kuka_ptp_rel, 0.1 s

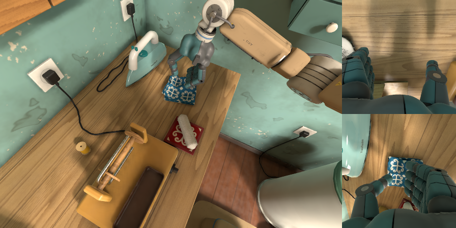R joints 28 53 77 -126 94 -18, 583 -540 82, 22 7 -97, -93 -28 -24, 36, tips 0 -33 180, 43 29 183, 14 29 183, -14 29 183, -43 29 183. L joints 51 16 64 18 -110 98, 660 242 77, 2 0 -100, 0 -100 0, 156, tips 0 97 180, 43 -93 183, 14 -93 183, -14 -93 183, -43 -93 183. Torso joints 498. Camera 443 -73 558, 17 -48 -86, -89 -44 7

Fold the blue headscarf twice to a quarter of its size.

R: PTP_REL {A1 1.03, A2 -0.57, A3 -1.32, A4 -0.75, A5 0.09, A6 -0.63}
L: PTP_REL {A1 0.03, A2 -0.01, A3 -0.07, A4 -0.01, A5 0.03, A6 -0.02}
